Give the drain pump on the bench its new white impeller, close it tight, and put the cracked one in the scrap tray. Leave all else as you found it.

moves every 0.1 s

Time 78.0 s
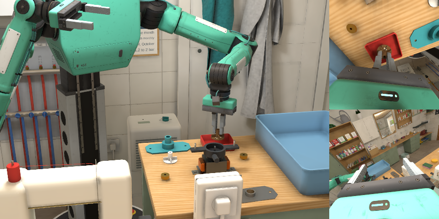C522 R457561566596508473472517406110e363639570 L548674620500600500410500544014e581617707

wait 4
L499499500
hold
hold
hold
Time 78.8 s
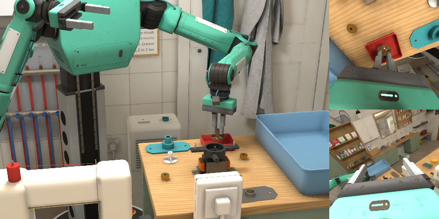C522 R457561566596508473472517406110e363639570 L548674620500600500410500544014e581617707

L499505501
L498511502
L498514503
L498513502
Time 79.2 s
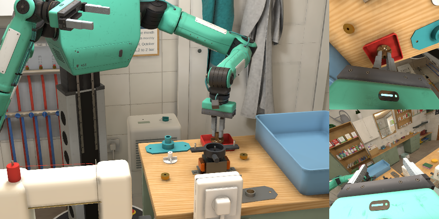C522 R457561566596508473472517406110e363639570 L547678620500600500410500544014e580618707

L499513501
L499511501
L499506501
hold
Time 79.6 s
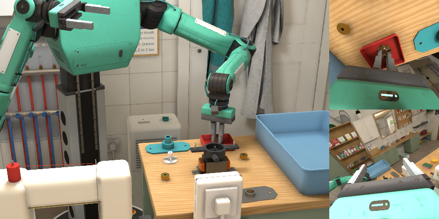C522 R457561566596508473472517406110e363639570 L547682620500600500410500544014e579620707

hold
L499500501500500500519
hold
hold
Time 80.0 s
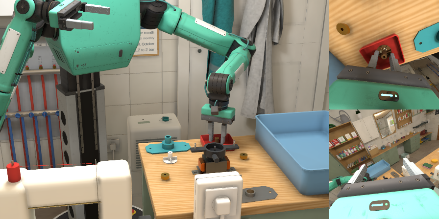C522 R457561566596508473472517406110e363639570 L547683620500600500410500544033e579620707

hold
L500499501
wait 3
L499490501
L497481500
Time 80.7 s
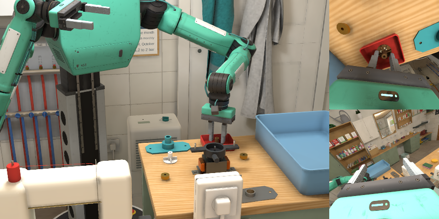C522 R457561566596508473472517406110e363639570 L547681620500600500410500544033e579620708

L490479495
L481482489
L469488481
L459493475
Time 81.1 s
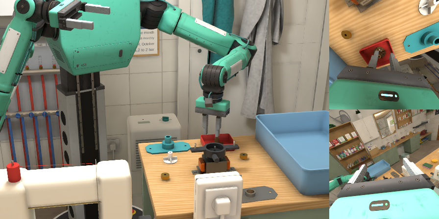C522 R457561566596508473472517406110e363639570 L542674617500600500410500544033e578620700

L455497473
L454499473
L455499473
L456499473
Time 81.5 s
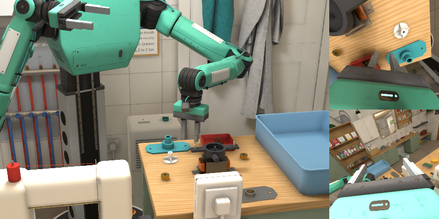C522 R457561566596508473472517406110e363639570 L520673603500600500410500544033e571626681

L458503476
L464507479
L477511486
L490512495
